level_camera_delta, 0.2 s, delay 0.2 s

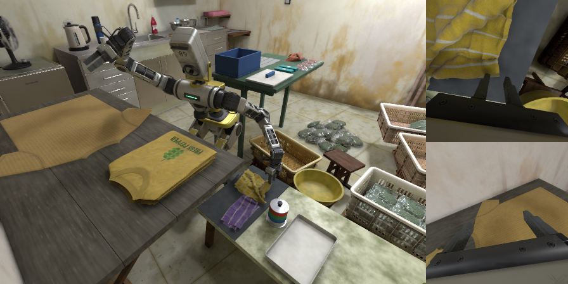R -544 253 978, -75 46 -47, -54 -1 84, 110. L 345 965 987, 0 100 0, 72 0 69, 30. Base. Camera 1003, -1 56 83, 100 2 0

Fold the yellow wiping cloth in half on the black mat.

R500500500 L496522499500500500500 B500500500
